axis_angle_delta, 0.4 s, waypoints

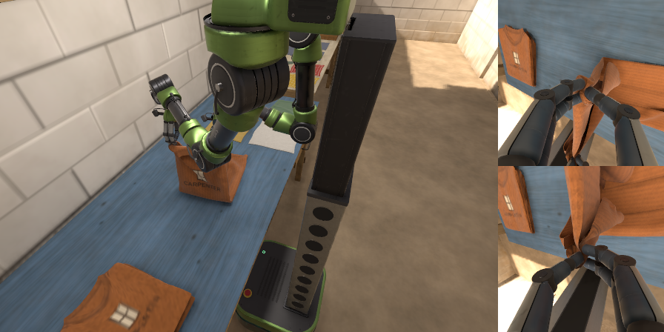R 333 -54 1093, -5 41 -91, 13 -90 -41, 0, tips 0 -3 145, 12 10 146, -12 10 146. L 538 -23 1094, -6 40 -91, 13 -91 -40, 0, tips 0 13 145, 12 -2 147, -12 -1 146. Base. Camera -102 655 1725, 29 -69 -67, -93 -38 -2

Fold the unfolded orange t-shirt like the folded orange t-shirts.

right position: 0.0 0.1 -0.1; rotation: -0.78 0.10 0.62 0.3; thumb: 0.0 1.7 -0.9; index: 0.0 -1.3 -0.5; middle: 0.0 -1.2 -0.5
left position: -0.1 0.1 0.0; thumb: 0.0 -1.5 -0.6; index: 0.0 1.3 -0.7; middle: 0.0 1.1 -0.5
base: 0.0 0.0 0.0
